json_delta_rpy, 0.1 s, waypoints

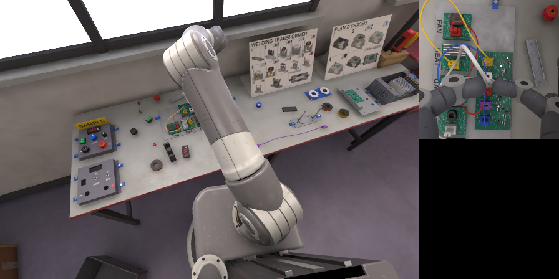R 689 159 162, -8 46 -89, 98 19 1, 7, tips 0 -16 158, 30 94 176, 0 14 161, -30 94 177. Base. Camera 7 147 853, 49 -7 -87, -13 -99 0

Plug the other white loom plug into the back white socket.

{"arm": {"position": {"x": 5.2, "y": 5.6, "z": -78.7}, "rotation": {"roll": -1.9, "pitch": -1.2, "yaw": -0.3}, "grip": 0.00, "thumb": {"thumb_x": 0.0, "thumb_y": 13.9, "thumb_z": -9.0}, "index": {"index_x": 0.0, "index_y": 0.1, "index_z": -0.1}, "middle": {"middle_x": 0.0, "middle_y": -21.0, "middle_z": -13.0}, "ring": {"ring_x": 0.0, "ring_y": -0.9, "ring_z": 0.5}}}
